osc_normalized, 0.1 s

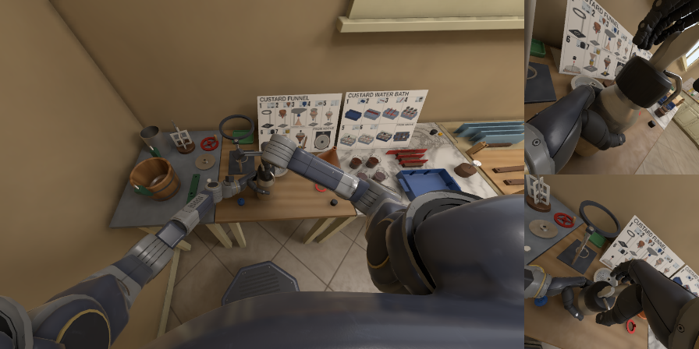R 476 -117 241, 0 1 -100, 99 -17 0, 80, tips 15 -1 125, 21 94 126, 4 94 125, -12 94 122, -28 95 107. L 469 -129 97, -41 -85 -34, -90 44 0, 71, tips 15 -8 124, 21 -98 126, 4 -90 125, -13 -92 122, -28 -94 107. Base. Head -13 57. Camera 102 -16 769, 53 -12 -84, -22 -98 0

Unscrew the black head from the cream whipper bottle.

[0.002, -0.001, -0.063, -0.004, -0.001, -0.106, -0.62, 0.004, 0.021, -0.002, 0.000, -0.019, 0.000, 0.000, -0.021, 0.000, 0.000, -0.019, 0.000, 0.000, -0.041, 0.010, 0.000, 0.000, 0.000, 0.000, 0.000, 0.000, -0.16, 0.000, 0.000, 0.000, 0.000, 0.000, 0.000, 0.000, 0.000, 0.000, 0.000, 0.000, 0.000, 0.000, 0.000, 0.000, 0.000, 0.000, 0.000, 0.000, 0.000]
